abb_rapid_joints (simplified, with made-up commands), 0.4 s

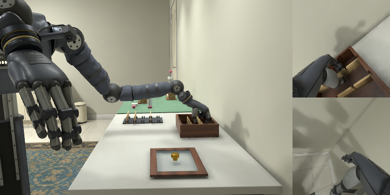R joints 78 32 -75 100 48 -84 65, 603 -96 243, 0 0 -100, 100 0 0, 96, tips 15 -12 123, 21 106 124, 4 106 125, -13 107 122, -28 104 102. L joints -10 41 43 75 36 -55 -1, 362 738 34, 4 7 -100, -75 -65 -8, 13, tips 15 -33 124, 24 -61 126, 7 -61 126, -10 -40 63, -22 -40 57. Torso joints 716. Base. Camera 983 -268 354, -69 70 -15, 72 70 -3
T_ROB_R: MoveAbsJ [78.2,31.9,-75.1,100.0,47.9,-84.1,64.8], v10, fine, tool0;
T_ROB_R: g_MoveTo 96.0;
T_ROB_R: Set_thumb [14.9,-12.0,123.1];
T_ROB_R: Set_index [21.1,105.6,124.2];
T_ROB_R: Set_middle [4.0,106.3,125.3];
T_ROB_R: Set_ring [-12.5,106.7,121.6];
T_ROB_R: Set_little [-28.2,104.4,102.2];
T_ROB_L: MoveAbsJ [-10.2,41.2,42.7,75.2,36.2,-54.8,-1.0], v10, fine, tool0;
T_ROB_L: g_MoveTo 13.3;
T_ROB_L: Set_thumb [15.1,-33.0,124.3];
T_ROB_L: Set_index [24.2,-61.4,125.6];
T_ROB_L: Set_middle [6.7,-61.1,125.5];
T_ROB_L: Set_ring [-9.9,-39.8,62.7];
T_ROB_L: Set_little [-21.6,-39.6,56.8];
Set_torso [715.7];
Set_base [0.0,0.0,0.0];

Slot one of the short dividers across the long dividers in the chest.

T_ROB_R: MoveAbsJ [78.2,32.0,-75.1,100.0,47.9,-84.1,64.9], v10, fine, tool0;
T_ROB_L: MoveAbsJ [-12.9,43.3,46.7,81.8,37.5,-61.8,1.1], v150, fine, tool0;
T_ROB_L: g_MoveTo 21.8;
T_ROB_L: Set_thumb [15.1,-28.2,124.3];
T_ROB_L: Set_index [24.2,-65.2,125.6];
T_ROB_L: Set_middle [6.7,-64.9,125.5];
T_ROB_L: Set_ring [-10.0,-40.4,65.5];
T_ROB_L: Set_little [-20.9,-39.1,59.0];
